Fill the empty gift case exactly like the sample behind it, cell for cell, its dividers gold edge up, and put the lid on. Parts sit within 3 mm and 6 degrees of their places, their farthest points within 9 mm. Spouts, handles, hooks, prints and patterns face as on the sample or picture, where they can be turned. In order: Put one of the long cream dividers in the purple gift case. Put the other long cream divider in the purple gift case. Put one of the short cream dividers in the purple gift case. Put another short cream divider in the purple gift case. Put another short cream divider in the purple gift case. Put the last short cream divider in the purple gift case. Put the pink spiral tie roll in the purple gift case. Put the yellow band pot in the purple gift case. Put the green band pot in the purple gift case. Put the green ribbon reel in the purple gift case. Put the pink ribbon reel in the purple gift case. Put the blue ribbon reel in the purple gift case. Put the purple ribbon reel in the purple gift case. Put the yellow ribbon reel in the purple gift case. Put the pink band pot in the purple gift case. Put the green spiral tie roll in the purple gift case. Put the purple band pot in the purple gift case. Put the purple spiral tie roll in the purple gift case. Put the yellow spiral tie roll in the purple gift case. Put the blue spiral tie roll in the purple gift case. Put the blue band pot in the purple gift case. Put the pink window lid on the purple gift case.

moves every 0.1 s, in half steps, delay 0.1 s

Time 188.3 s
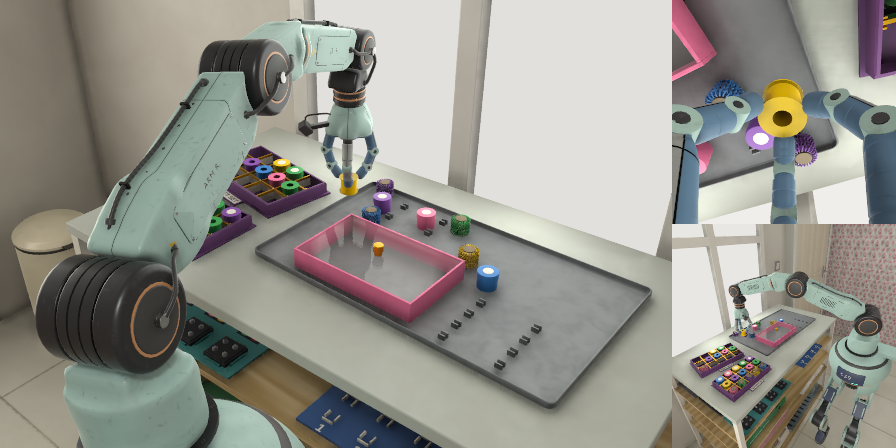C531 R505663568500600501509499600032t500475646i521512646m480511647e469586490

B561502500
B564502500
B566502500
B566501500
B563501500
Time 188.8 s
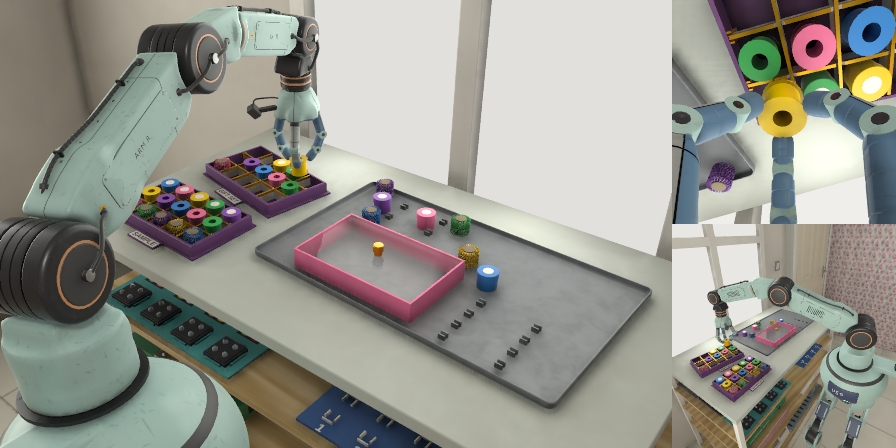C531 R476663592500600500509500600033t500475646i522512647m480511647e437586517

Ri498498499m503499499 B559502500
B551502500
B544501500
B536501500
B526501500
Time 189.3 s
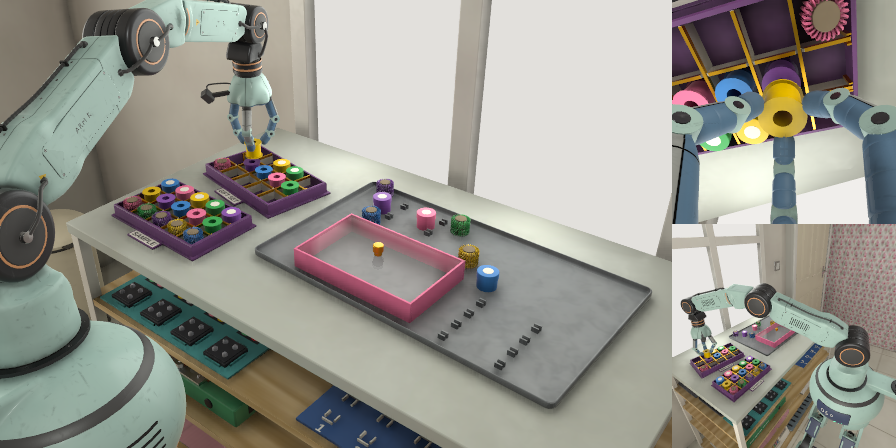C531 R455663609500600500509500600032t500475646i522511647m480511647e419586532

B515500500
hold
hold
hold
hold
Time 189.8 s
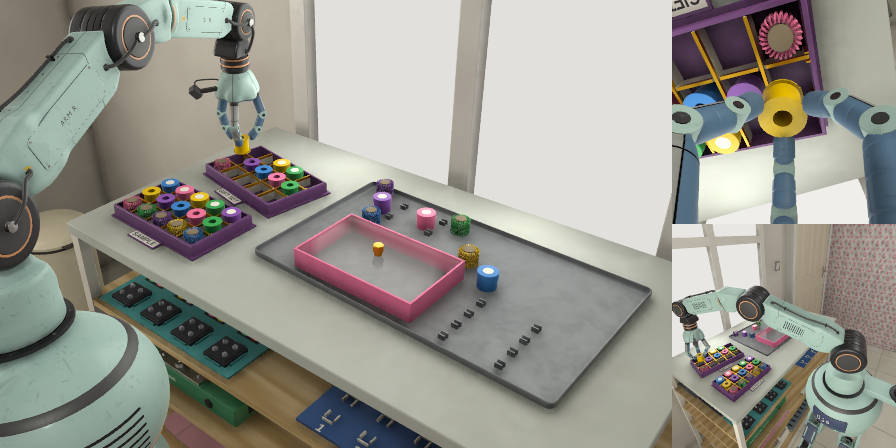C531 R450663614500600500509500600032t500475646i522511646m480512647e413586536

hold
hold
hold
R497504503
R494510507
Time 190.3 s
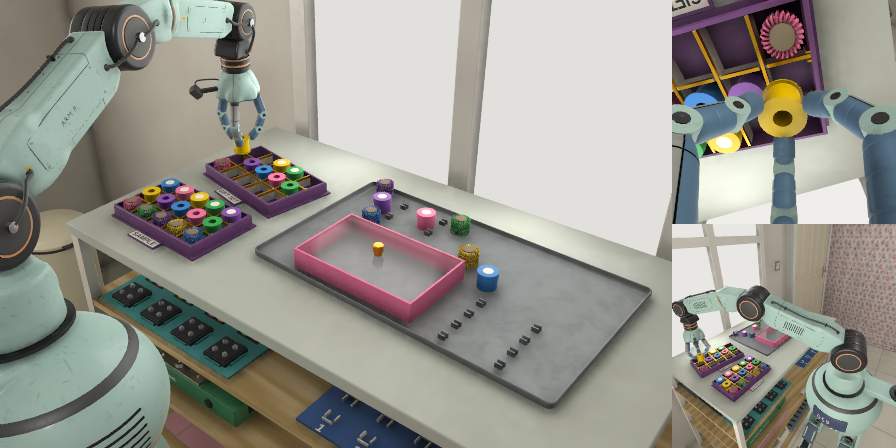C531 R450663614500600500509500600032t500475646i522511646m480512647e413587537

R492520508500500498500
R492528510
R494534507
R498536502
R500528500
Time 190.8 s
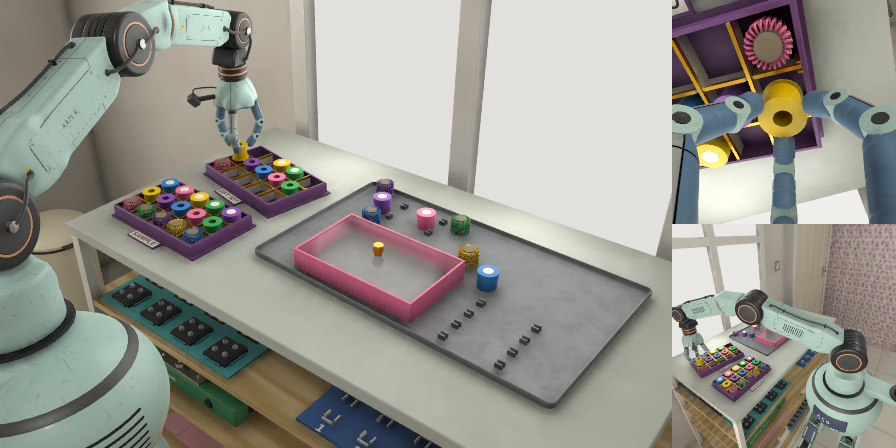C531 R448669616501600500508499600032t500475646i522511646m480512647e413590538

R500514500
R500508500
R500504500
hold
hold
